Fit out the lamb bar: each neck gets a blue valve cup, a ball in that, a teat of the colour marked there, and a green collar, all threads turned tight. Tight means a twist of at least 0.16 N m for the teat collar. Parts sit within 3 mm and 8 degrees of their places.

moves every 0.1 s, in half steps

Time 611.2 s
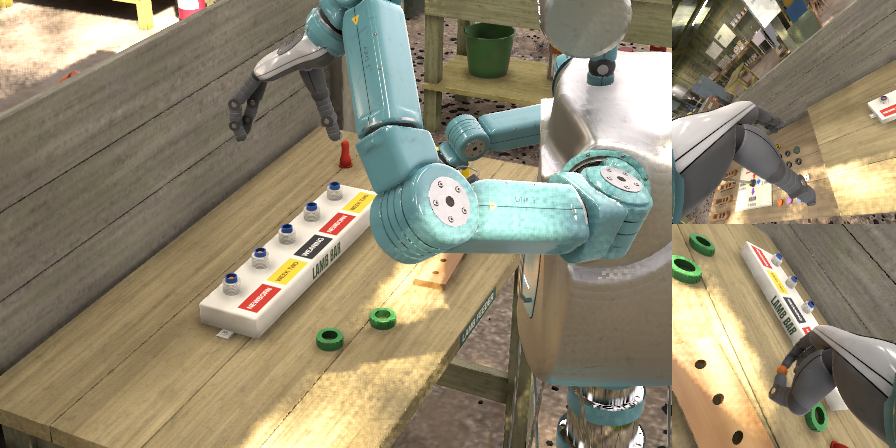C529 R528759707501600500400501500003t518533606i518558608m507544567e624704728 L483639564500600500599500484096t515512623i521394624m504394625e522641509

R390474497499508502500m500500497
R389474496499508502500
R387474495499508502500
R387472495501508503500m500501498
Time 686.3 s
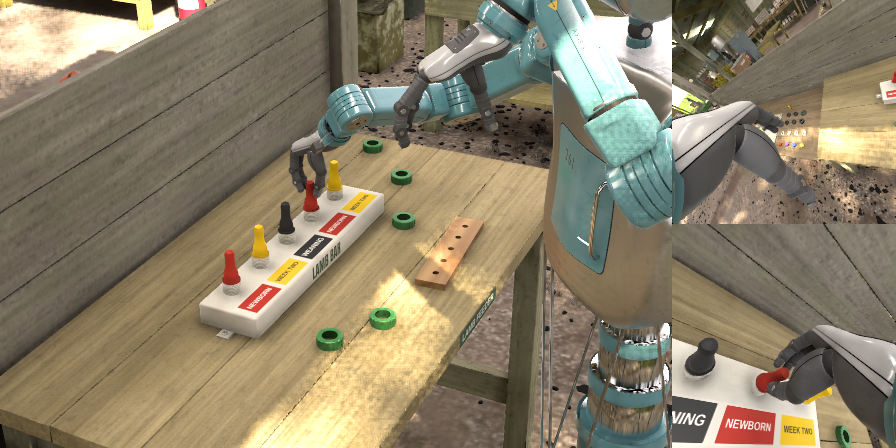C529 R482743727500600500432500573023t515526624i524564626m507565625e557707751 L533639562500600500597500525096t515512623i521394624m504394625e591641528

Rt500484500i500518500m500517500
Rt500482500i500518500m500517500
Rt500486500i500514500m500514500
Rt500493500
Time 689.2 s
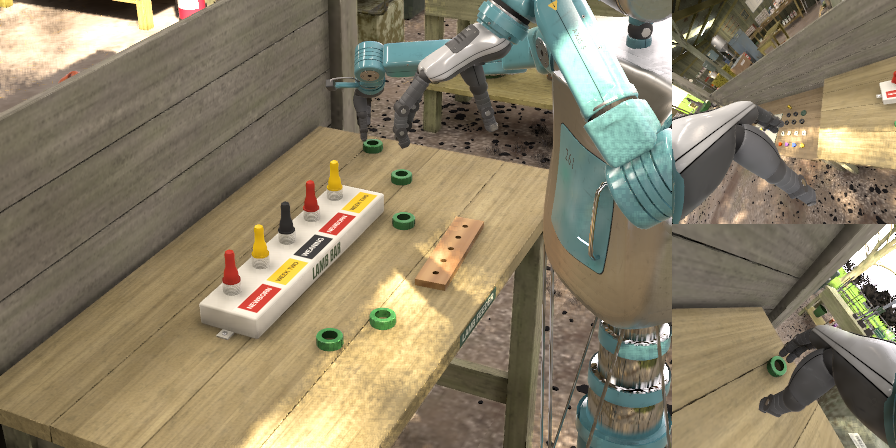C529 R510750814500600499502501600069t515504625i524589626m507589625e581692773 L533639562500600500597500525096t515512623i521394624m504394625e591641528

R525538580503516499500
R518536560502508501500
R510532533
R503520512
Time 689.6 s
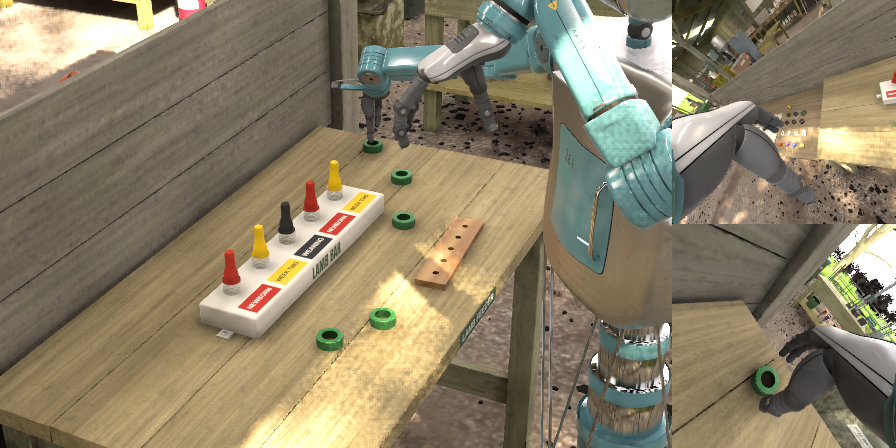C529 R516759830500600499512501599069t515505625i524589626m507589625e576695771 L533639562500600500597500525096t515512623i521394624m504394625e591641528

R498508504
hold
hold
hold
hold
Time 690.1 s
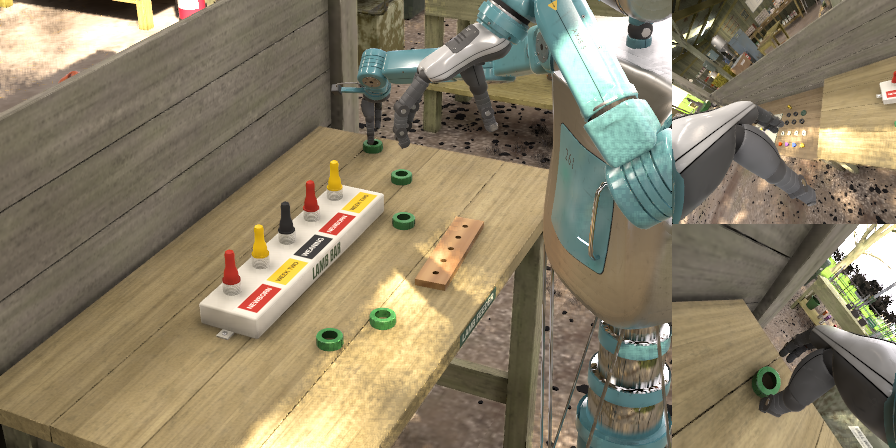C529 R515760830500600500512500599069t515505625i524589626m507589625e575695770 L533639562500600500597500525096t515512623i521394624m504394625e590641528

R500500500500502500500
R501500498
hold
hold
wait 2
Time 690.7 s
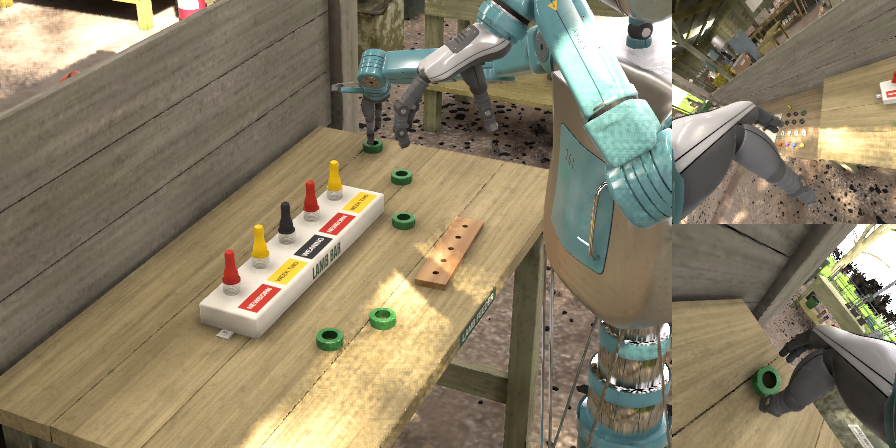C529 R515760830500600500513500599069t515505625i524589626m507589625e575695770 L533639562500600500597500525096t515512623i521394624m504394625e590641528

Re497520488
Re494536478
R500500500e491538475
Re489536474
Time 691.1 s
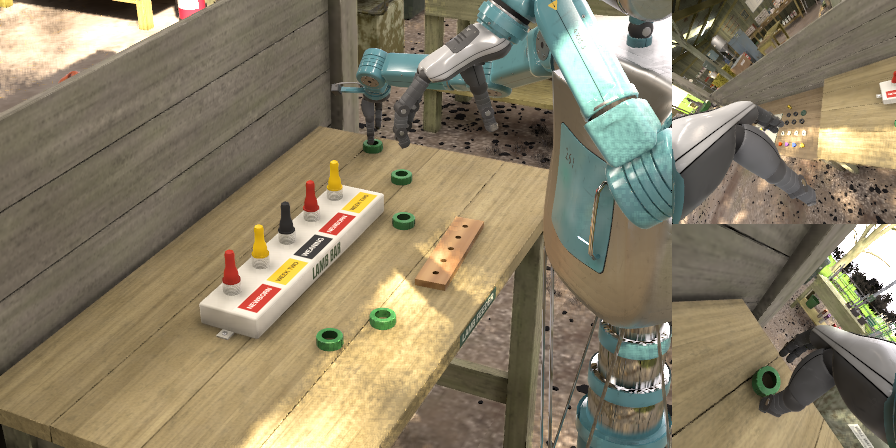C529 R515760830500600500513500599069t515505625i524589626m507589625e574701767 L533639562500600500597500525096t515512623i521394624m504394625e591641528

Re486532472
Re484530471
Re481526472
hold
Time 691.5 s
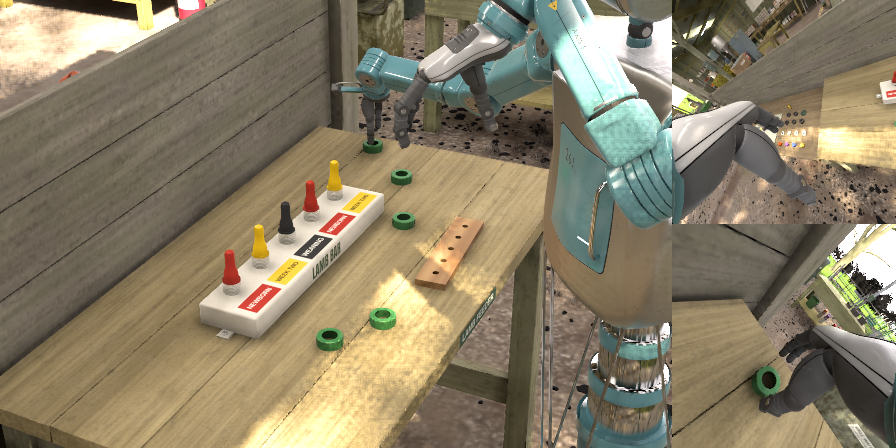C529 R515759830500600500513500599069t515505625i524589626m507589625e571707761 L533639562500600500597500525096t515512623i521394624m504394625e591641528

hold
hold
R499512502t500504500i500498500m500496500
R500524500t500509500i500492500m500490500
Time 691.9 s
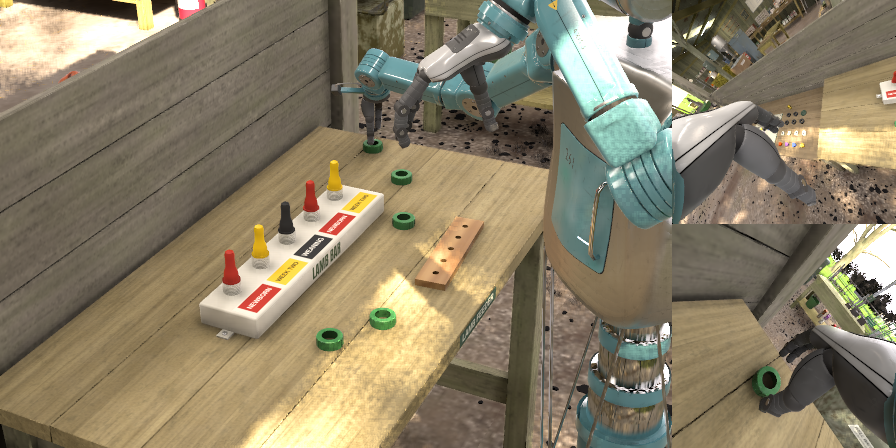C529 R515760830500600500513500599069t515505625i524589626m507589625e570708760 L533639562500600500597500525096t515512623i521394624m504394625e591641528

R500532500t500511500i500490500m500488500
R500534500t500511500i500490500m500488500
R500526500t500510500i500490500m500495500
R498516499t500503500i500495500m500495500
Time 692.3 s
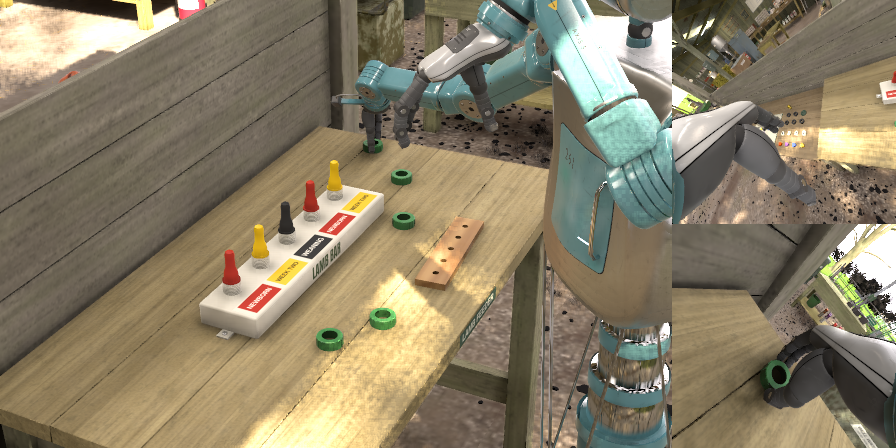C529 R515767830500600500513500599044t515517625i524577626m507575625e569708759 L533639562500600500597500525096t515512623i521394624m504394625e591641528

Rt500498500i500499500m500499500
Rt501503499i500498499m500496499
Rt501510499i499496499m500495499
Rt501513498i499495499
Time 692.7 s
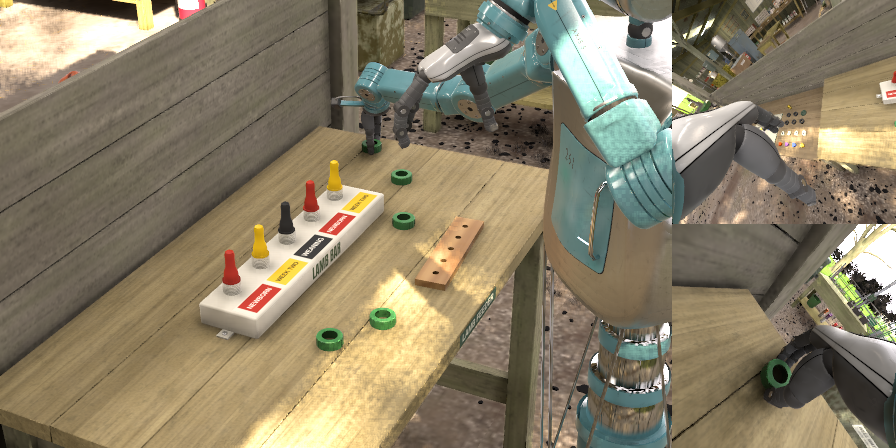C529 R515768830500600500513500599041t515518624i524574625m507573625e568708759 L533639562500600500597500525096t515512623i521394624m504394625e591641528

Ri499495499m499495499
Rt501513498i500492499m499492498
hold
Rt500513498m500492498
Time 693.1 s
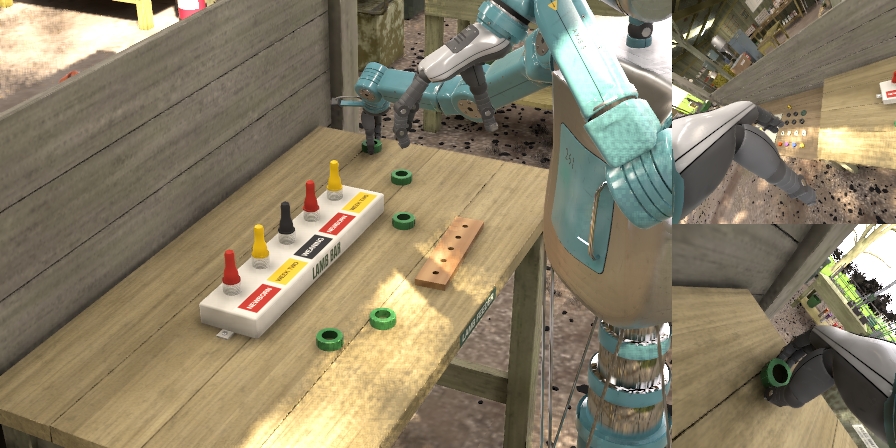C529 R515768830500600500513500599040t515519624i524574625m506573625e568708759 L533639562500600500597500525096t515512623i521394624m504394625e591641528

R500498500
R500490500
R499476493500498500500
R492462473500490500500
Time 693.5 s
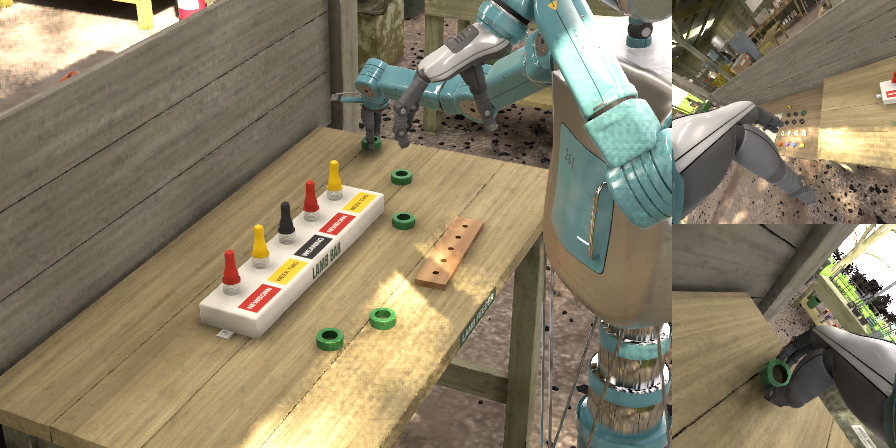C529 R515764829500600500511500599039t515518624i524573625m506572625e569708759 L533639562500600500597500525096t515512623i521394624m504394625e591641528

R486456451500482500500
R485458439500474500500
R484464435498468499500
R483468432498464499500
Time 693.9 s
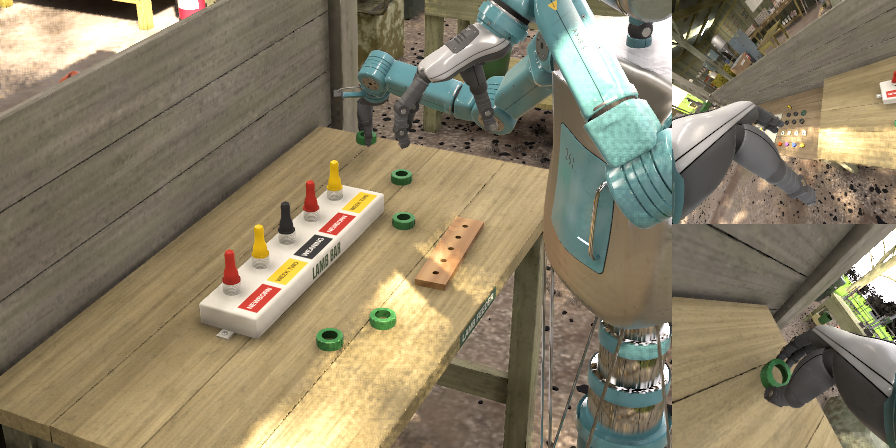C529 R512756818500600500494500600039t515518624i524573625m506572625e578714758 L533639562500600500597500525096t515512623i521394624m504394625e591641528

R483470432500464500500
R482472431500464500500
R482472431498464499500
R482472431498462499500
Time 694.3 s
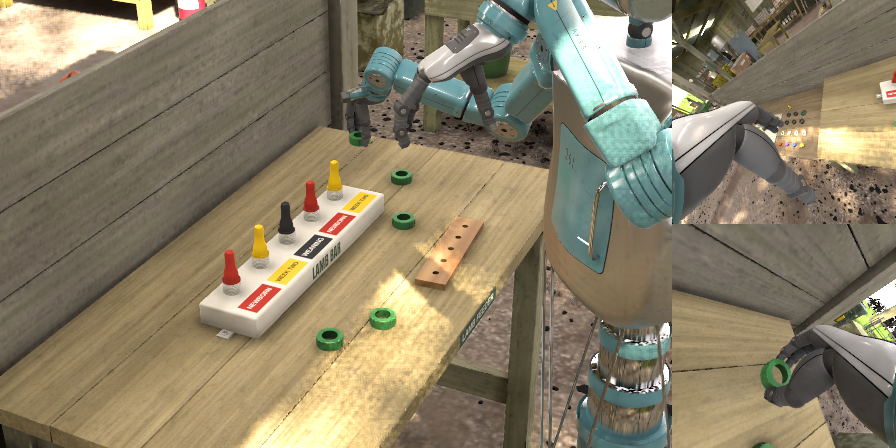C529 R508750803500600501468499595039t515518624i524573625m506572625e584718757 L533639562500600500597500525096t515512623i521394624m504394625e591641528

R483472432498462499500
R483472432500464500500
R482470431500464500500
R482472431498464499500
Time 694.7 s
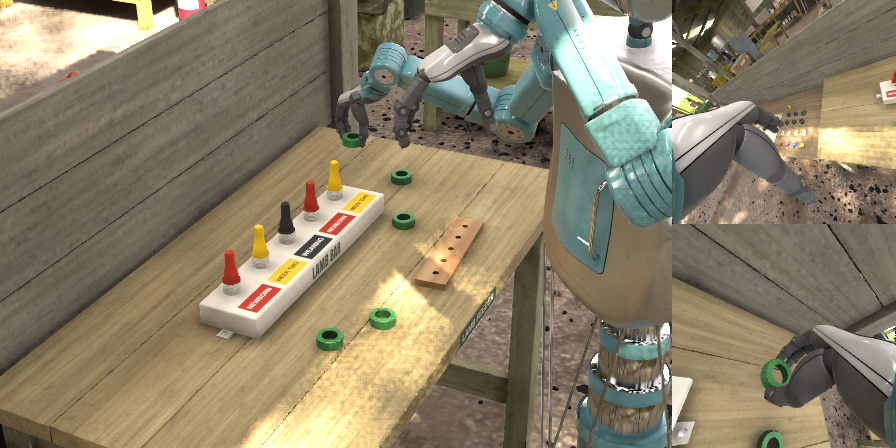C529 R504743786500600501440500580039t515518624i524573625m506572625e587719756 L533639562500600500597500525096t515512623i521394624m504394625e591641528

R483472434498464499500
R483470434500464500500
R482470431500464500500
R482472431498464499500
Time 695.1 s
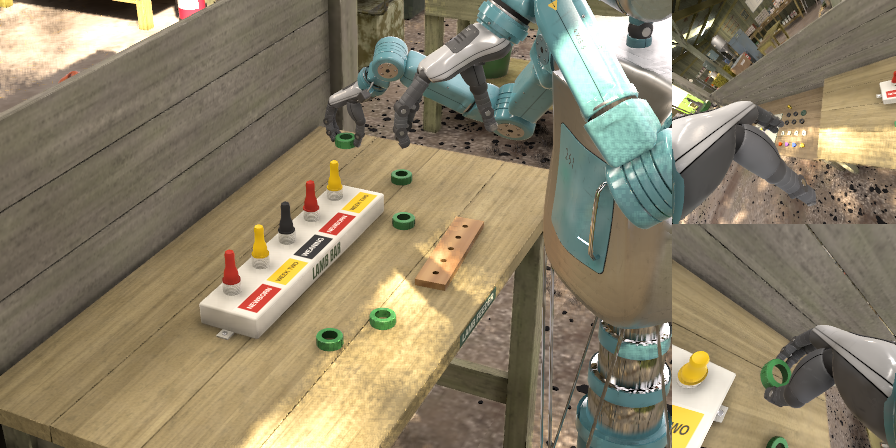C529 R500737771500600501421500561039t515518624i524573625m506572625e586718757 L533639562500600500597500525096t515512623i521394624m504394625e591641528

R483472432498464499500
R483472432498464499500
R482474429499466502500
R481484427499472502500
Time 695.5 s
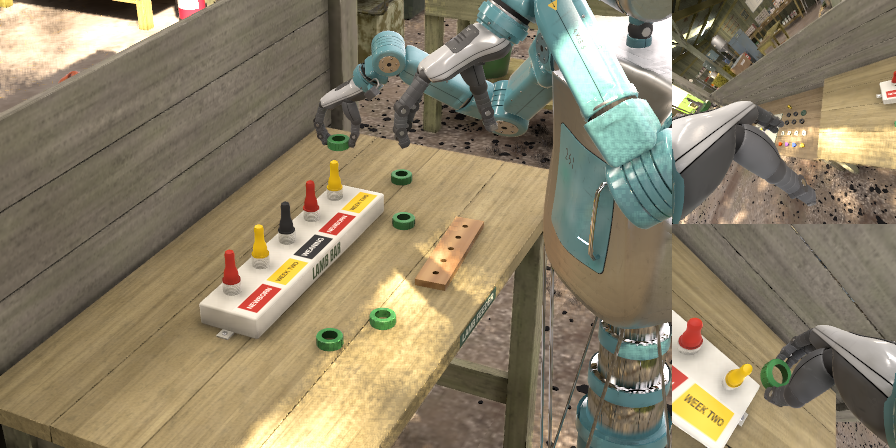C529 R496731756500600501408500539039t515518624i524573625m506572625e583716758 L533639562500600500597500525096t515512623i521394624m504394625e591641528

R482494431498478499500
R488508456
R496520483500494500500
R499518497499480502500
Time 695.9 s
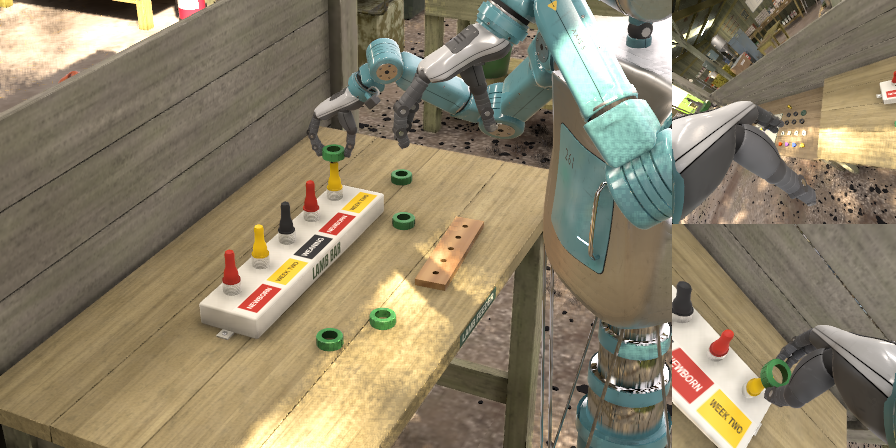C529 R494733748500600501404500530039t515518624i524573625m506572625e580717756 L533639562500600500597500525096t515512623i521394624m504394625e591641528

R499506502497462501500
R499500502500448500500
R499500502500442500500
R500500500500438500500
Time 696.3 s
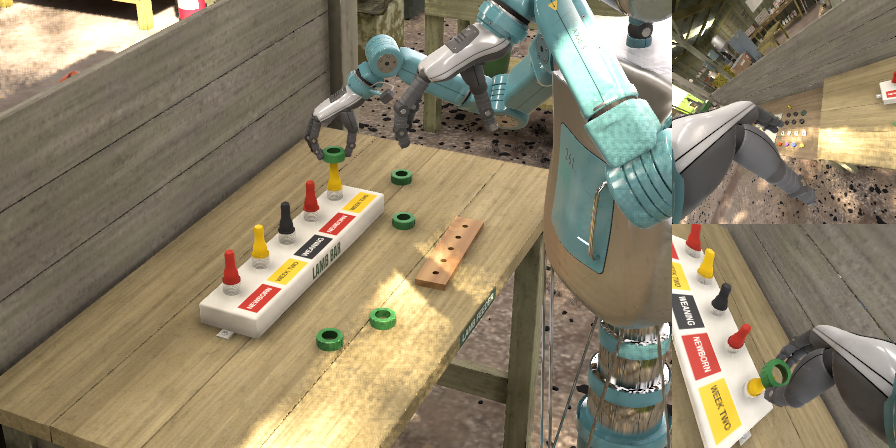C529 R494734748500600500400500491039t515518624i524573625m506572625e583714760 L533639562500600500597500525096t515512623i521394624m504394625e591641528

R502498501500442500500
R500498500500464500500
R500500500
R500500500
